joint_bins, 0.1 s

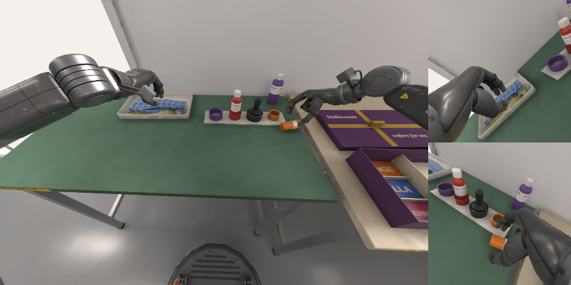R joints 98 63 -81 88 -78 57 -162, 583 -287 935, -8 40 -91, 98 22 0, 58, tips 15 10 124, 24 83 125, 6 83 126, -10 40 66, -22 39 59. L joints 100 59 -75 119 49 -67 52, 568 205 1013, 41 0 -91, -89 22 -40, 17, tips 15 -31 124, 24 -63 125, 6 -63 125, -10 -40 66, -21 -39 59. Torso joints 192. Base. Camera 152 -1 1273, 66 2 -75, 3 -100 -1

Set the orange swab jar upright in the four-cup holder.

128 128 128 128 128 128 128 154 128 128 128 128 128 128 128 128 128 128 128 128 128 128 128 128 128 128 128 128 128 128 46 128 128 128 128 128 128 128 128 128 128 128 128 128 128 128 128 129 119 128
